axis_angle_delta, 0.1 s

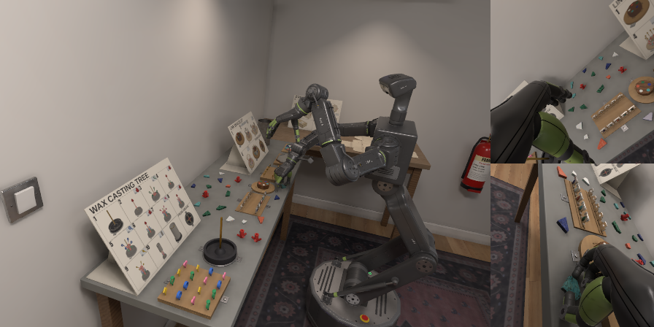R 477 135 2, 1 0 -100, 42 91 1, 12, tips 17 27 107, 18 65 108, 6 43 70, -10 40 62, -21 39 56. L 427 390 360, 1 0 -100, -100 -1 -1, 96, tips 15 12 123, 21 -106 124, 4 -106 125, -13 -107 122, -28 -104 102. Base. Camera 98 1505 736, 37 -84 -40, -90 -43 7

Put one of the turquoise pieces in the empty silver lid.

right position: 0.0 0.1 -0.1; gripper: 0.0; thumb: 0.1 0.4 -0.2; index: 0.1 -0.4 -0.1; middle: 0.0 0.0 -0.3; ring: 0.0 0.0 -0.3; little: 0.0 0.0 -0.1
left position: 0.0 0.0 0.0
base: 0.0 0.0 0.0
